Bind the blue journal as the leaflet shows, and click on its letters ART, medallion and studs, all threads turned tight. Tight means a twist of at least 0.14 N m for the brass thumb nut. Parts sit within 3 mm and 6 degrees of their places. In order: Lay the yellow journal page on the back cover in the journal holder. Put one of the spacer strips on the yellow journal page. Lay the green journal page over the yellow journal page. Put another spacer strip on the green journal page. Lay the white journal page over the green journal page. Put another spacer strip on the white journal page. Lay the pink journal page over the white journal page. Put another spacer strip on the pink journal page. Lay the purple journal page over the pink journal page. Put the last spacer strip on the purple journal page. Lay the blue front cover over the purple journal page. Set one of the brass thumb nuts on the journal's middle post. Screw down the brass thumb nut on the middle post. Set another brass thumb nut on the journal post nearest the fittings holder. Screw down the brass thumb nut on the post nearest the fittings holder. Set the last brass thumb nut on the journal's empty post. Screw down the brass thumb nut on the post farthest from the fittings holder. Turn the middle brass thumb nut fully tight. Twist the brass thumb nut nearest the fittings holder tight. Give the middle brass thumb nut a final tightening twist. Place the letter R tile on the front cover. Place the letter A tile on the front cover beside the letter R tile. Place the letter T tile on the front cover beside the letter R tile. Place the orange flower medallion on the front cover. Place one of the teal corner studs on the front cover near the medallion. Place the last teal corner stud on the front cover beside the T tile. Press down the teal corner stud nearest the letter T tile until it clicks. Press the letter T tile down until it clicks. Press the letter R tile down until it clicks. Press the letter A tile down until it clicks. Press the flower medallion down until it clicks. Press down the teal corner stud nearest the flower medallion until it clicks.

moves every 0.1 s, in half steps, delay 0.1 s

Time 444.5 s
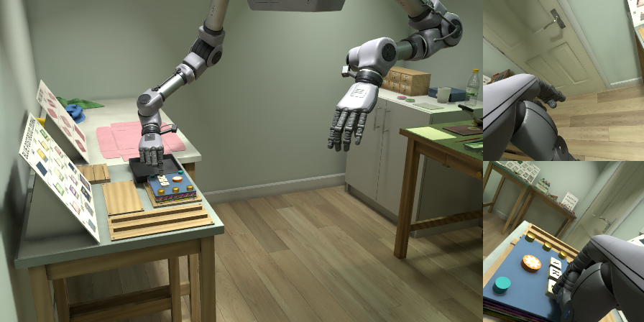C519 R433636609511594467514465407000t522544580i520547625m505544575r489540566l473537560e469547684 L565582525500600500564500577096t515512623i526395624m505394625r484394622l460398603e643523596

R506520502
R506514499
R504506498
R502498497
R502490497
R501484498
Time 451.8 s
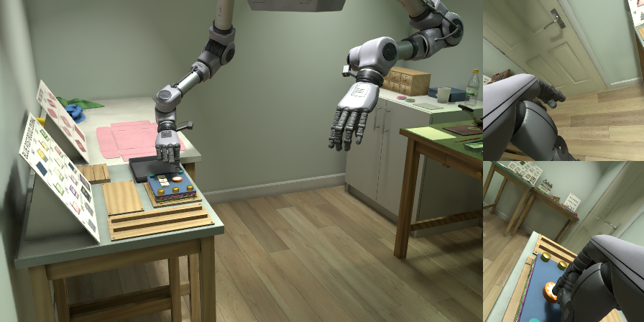C519 R447633610511594468514466407000t521544580i520545624m505544575r489540566l473537560e479544692 L565581525500600500564500577096t515512623i526395624m505394625r484394622l460398603e643523596

R502502563
R502506546
R501512523
R500512507
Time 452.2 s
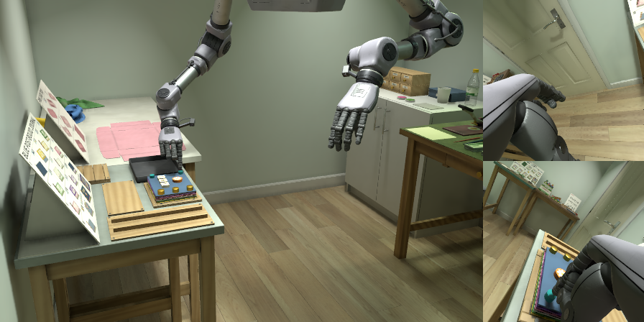C519 R448634620511594467513466407000t521544580i520545624m505544575r489540566l473537560e477540698 L565582525500600500564500577096t515512623i526395624m505394625r484394622l460398603e643523596

R500512503
R500512500
R502514501
R502516504i500501500
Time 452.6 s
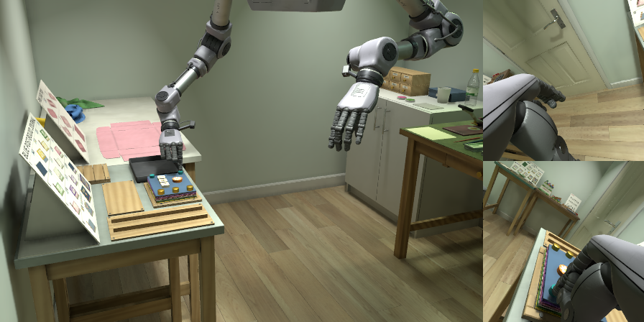C519 R448636621511594467514466407000t521544580i520544623m505544575r489540566l473537560e477541696 L565581525500600500564500577096t515512623i526395624m505394625r484394622l460398603e643523596

R503520502
R503520502
hold
Ri500502501
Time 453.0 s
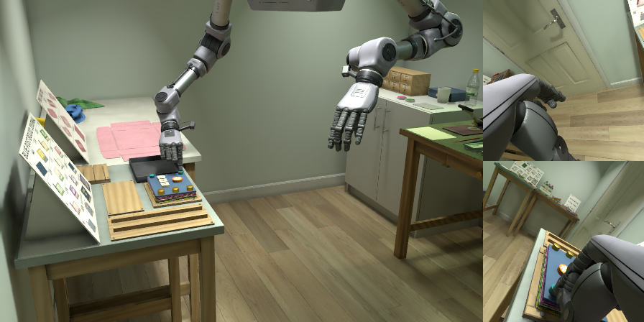C519 R448636621512593467514465407000t521544580i520545624m505544575r489540566l473537560e476541696 L565582525500600500564500577096t515512623i526395624m505394625r484394622l460398603e643523596

hold
Ri500503501
Ri500504501
Ri500505502
R503512500i500503501
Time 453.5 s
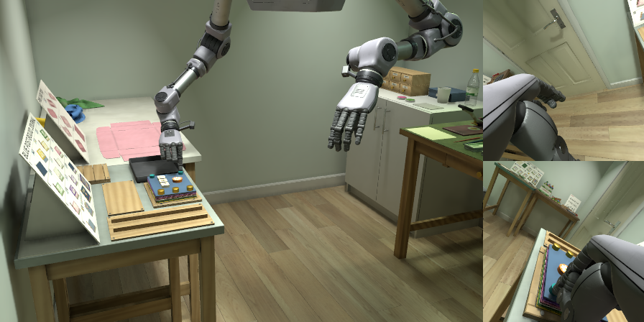C519 R448636621512594467514465407000t521544580i520546624m505544575r489540566l473537560e476541696 L565582525500600500564500577096t515512623i526395624m505394625r484394622l460398603e643523596

R502504497i500504501
R502496494i500504501
R501490496i500505502
R500484497
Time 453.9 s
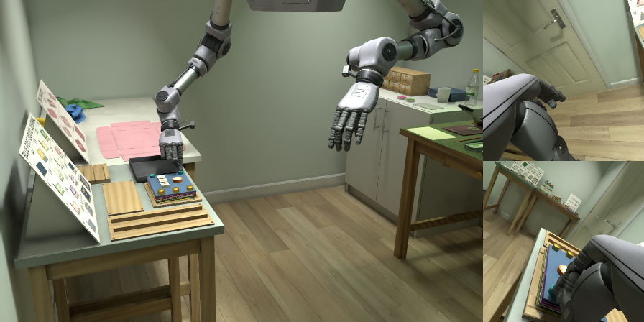C519 R448635620511594467514466407000t522544580i520547625m505544575r489540566l473537560e477540697 L565581525500600500564500577096t515512623i526395624m505394625r484394622l460398603e643523596

R500482500i500501500
R500478500i500498499
R502472501
R512454501i500502501
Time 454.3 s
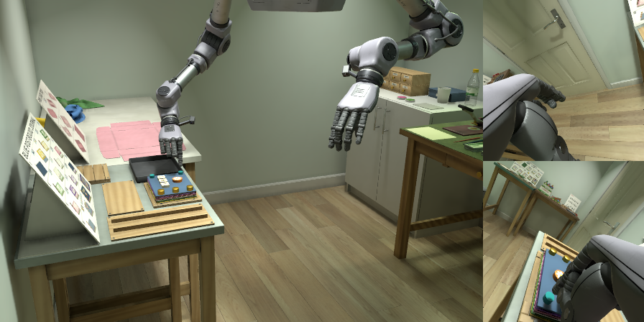C519 R448630620511594468514466407000t521544580i520545624m505544575r489540566l473537560e476537701 L565581525500600500564500577096t515512623i526395624m505394625r484394622l460398603e643523596

R522434501i500502501
R527426500
R528424498
R527426497
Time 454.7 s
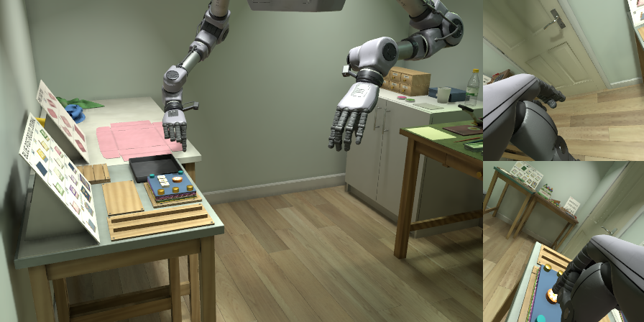C519 R453615620511594468514467407000t522544580i520547625m505544575r489540566l473537560e474526711 L565581525500600500564500577096t515512623i526395624m505394625r484394622l460398603e643523596

R526428499
R520448499
R514468498
R507486497
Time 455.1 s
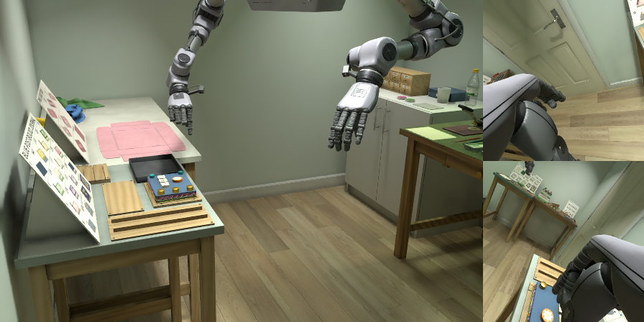C519 R457603620511594468514466407000t522544580i520547625m505544575r489540566l473537560e469515717 L565582525500600500564500577096t515512623i526395624m505394625r484394622l460398603e643523596

R503496500
hold
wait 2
Rt499500508i501508503m500500504r500500501
Rt497491529i502528505m500505522r500499514l500499505
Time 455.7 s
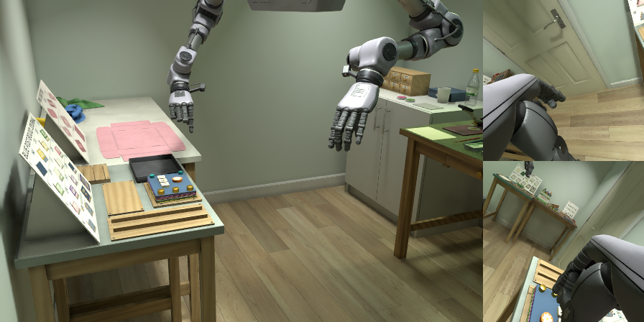C519 R458602620511594467514466407000t522544581i520548625m505544575r489540566l473537560e469514717 L565581525500600500564500577096t515512623i526395624m505394625r484394622l460398603e643523596

Rt495467542i504540503m500528543r500508537l500501526
Rt495449533i504545498m500551543r497545553l496525546
Rt497455513i503533495m500554525r495561539l489555539
Rt499473499m500532506l488558516
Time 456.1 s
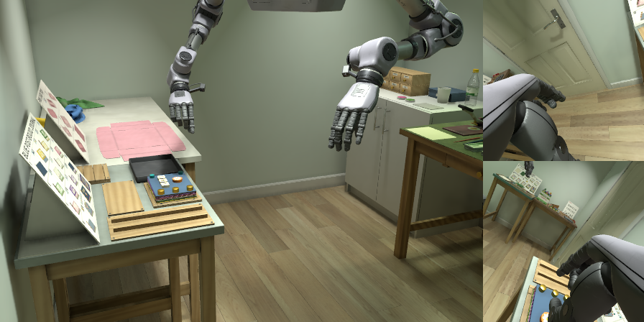C519 R458602620511594467514466407066t516505625i525592628m505581623r488565617l471549601e469515717 L565582525500600500564500577096t515512623i526395624m505394625r484394622l460398603e643523596

Rm500516500r498527500
Rr499512498l497513495
Rl498507496
hold
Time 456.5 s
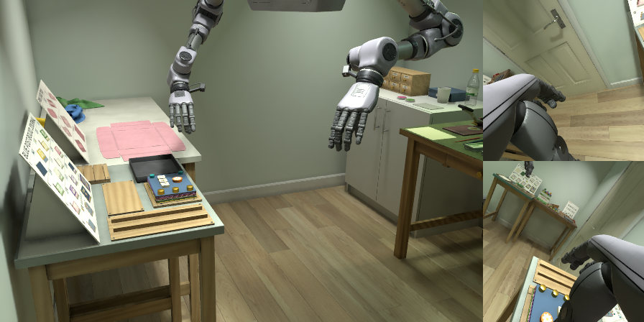C519 R458602620511594467514466407096t515488623i526604625m505606625r484605622l461597606e469515717 L565582525500600500564500577096t515512623i526395624m505394625r484394622l460398603e643523596

hold
hold
hold
hold
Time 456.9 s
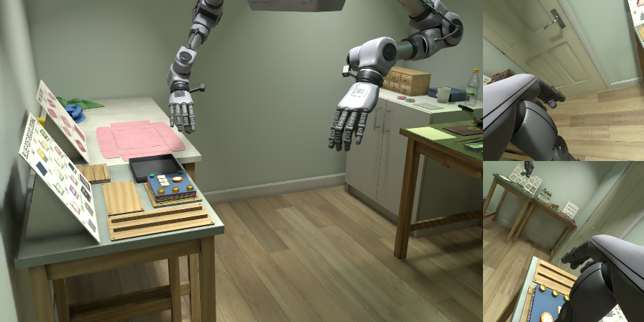C519 R458602620511594467514466407096t515488623i526604625m505606625r484607621l461599605e469514717 L565582525500600500564500577096t515512623i526395624m505394625r484394622l460398603e643523596

hold
hold
hold
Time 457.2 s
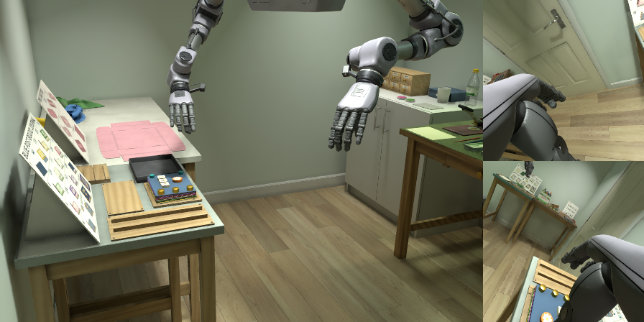C519 R458602620511594467514466407096t515488623i526604625m505606625r484607621l461599605e469515717 L565582525500600500564500577096t515512623i526395624m505394625r484394622l460398603e643523596

hold
hold
hold
hold
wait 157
done
